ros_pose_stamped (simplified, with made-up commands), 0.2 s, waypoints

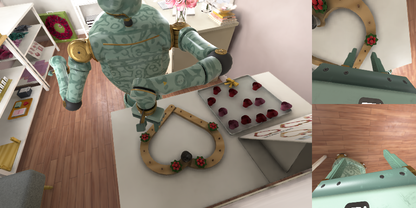R -88 -485 698, -17 -6 -98, -93 -32 18, 110. L 514 9 874, 0 1 -100, -58 -82 0, 43. Base. Camera 833 1 1398, -63 8 -77, 20 98 -6
right_pose: {position: {x: -0.0881, y: -0.4855, z: 0.6979}, orientation: {x: 0.812, y: -0.576, z: -0.053, w: 0.076}}
right_gripper: {position: 0.1100}
left_pose: {position: {x: 0.5136, y: 0.0088, z: 0.8735}, orientation: {x: -0.953, y: 0.304, z: 0.001, w: 0.002}}
left_gripper: {position: 0.0433}
base: {forward: 0.0000, left: 0.0000, turn_left: 0.000}

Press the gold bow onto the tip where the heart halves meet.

right_pose: {position: {x: -0.0883, y: -0.4854, z: 0.6979}, orientation: {x: 0.812, y: -0.576, z: -0.054, w: 0.076}}
left_pose: {position: {x: 0.4918, y: 0.0583, z: 0.8751}, orientation: {x: -0.944, y: 0.329, z: 0.006, w: 0.003}}
left_gripper: {position: 0.0833}
